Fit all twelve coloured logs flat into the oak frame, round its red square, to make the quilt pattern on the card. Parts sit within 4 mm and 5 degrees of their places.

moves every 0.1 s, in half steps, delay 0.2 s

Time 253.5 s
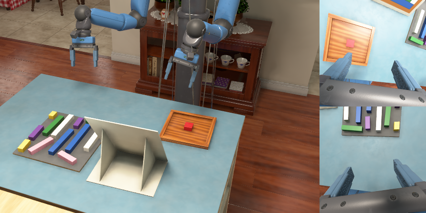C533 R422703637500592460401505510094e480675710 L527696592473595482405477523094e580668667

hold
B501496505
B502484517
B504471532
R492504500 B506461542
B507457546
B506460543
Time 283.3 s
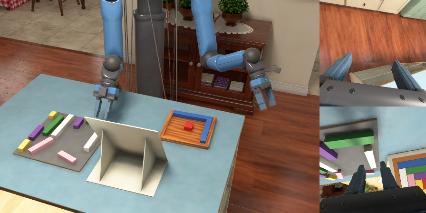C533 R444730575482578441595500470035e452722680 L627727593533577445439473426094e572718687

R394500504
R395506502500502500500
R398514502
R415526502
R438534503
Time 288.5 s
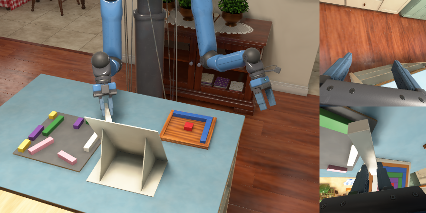C533 R457727573517579441596501528022e450721677 L627727593533577445439473426094e572718687

R608500486499462499500
R606500488499462499500
R603498488500462500500
R605498486500462500500
R606500488501462499500
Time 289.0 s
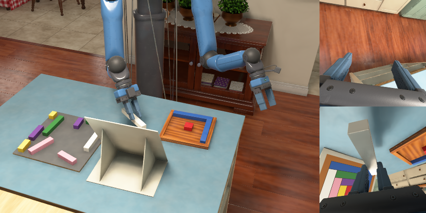C533 R487727570537579451580500561022e455719668 L627727593533577445439473426094e572718687

R605500489501462499500
R605500489499462499500
R603506488499462499500
R599512489500464500500
R585524492500470500500
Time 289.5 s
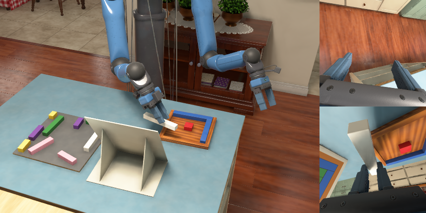C533 R516727566552579468553500585022e463713655 L627727593533577445439473426094e572718687

R564536493500476500500
R537538495500486500500
R516530499499494499500
R501516499
R497504500
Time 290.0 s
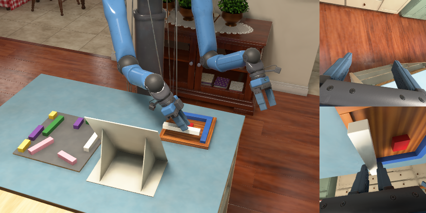C533 R537734564558579482529500596022e472706646 L627727593533577445439473426094e572718687

hold
hold
R500506500
R500510500501502501500
R500512500
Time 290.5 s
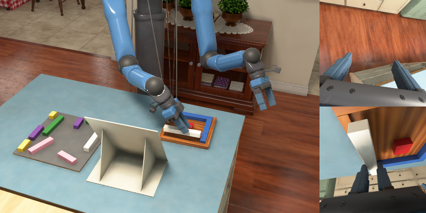C533 R537736564559579482528500596022e471707647 L627727593533577445439473426094e572718687

R500512500
R500514500
R501512499
R503512497
R500514497
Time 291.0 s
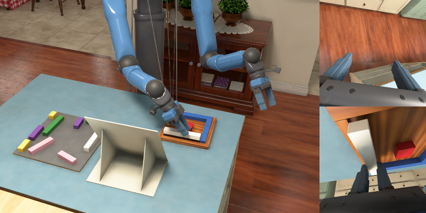C533 R537740564558579482529500596022e472707647 L627727593533577445439473426094e572718687

R499512499
R499510499500500500513
R499506499
hold
hold
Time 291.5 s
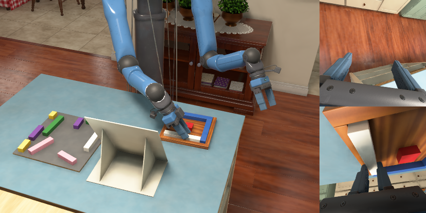C533 R537743563558579482529500596022e472707647 L627727593533577445439473426094e572718687

hold
hold
R499484501
R496466501500502500500
R479452498500510500500
R459448496500520500500
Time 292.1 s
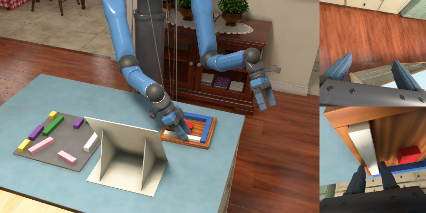C533 R537742563558579482529500596035e471707646 L627727593533577445439473426094e572718687

R441460494500528500500
R429474491500534500500
R424486491500536500500
R424492491500536500500
R425498493500536500500
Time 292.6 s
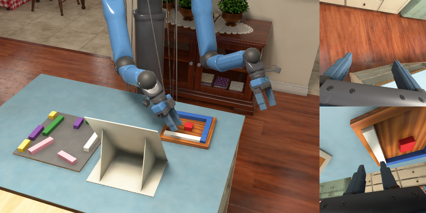C533 R525731562553579470548500587035e467710650 L627727593533577445439473426094e572718687

R425500493500536500500
R424500491500536500500
R422500493500536500500
R424500494500536500500
R424500494500536500500
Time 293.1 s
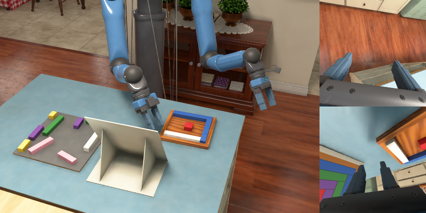C533 R503730560540579454575500566035e461715658 L627727593533577445439473426094e572718687

R422500493499536501500
R421500494499536501500
R422500495500536500500
R424500494501536501500
R422500495501538501500
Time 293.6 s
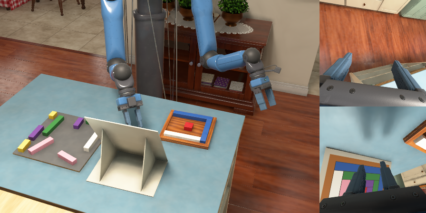C533 R482730558522579443593500536035e456717663 L627727593533577445439473426094e572718687

R422500495500536500500
R421500497500536500500
R421502497499536501500
R424508497499536501500
R425516498500536500500
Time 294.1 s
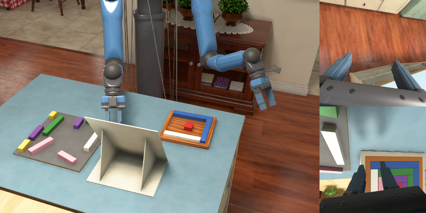C533 R460731556502579439600500502035e453718665 L627727593533577445439473426094e572718687

R434524498500532500500
R448532498500524500500
R469532500501514501500
R484528501500508503500
R496516501
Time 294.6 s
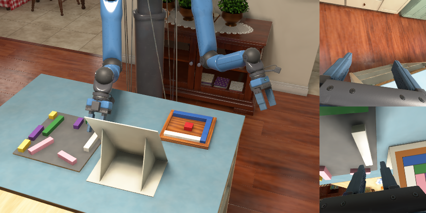C533 R441737556483579441596499471035e451718665 L627727593533577445439473426094e572718687

hold
hold
hold
R500504500
R500510500
R500514500
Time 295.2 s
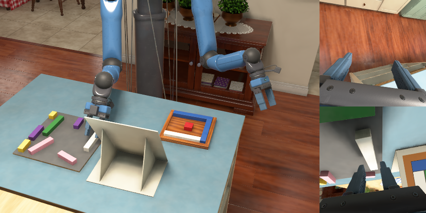C533 R440740556480579442595500469035e451719666 L627727593533577445439473426094e572718687

R500514500
R500510500
R499506501
hold
R500500500
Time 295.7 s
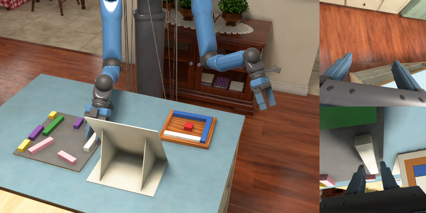C533 R440743556480579442595501469035e451719667 L627727593533577445439473426094e572718687

R500500500499500499482
hold
R500498500
hold
hold
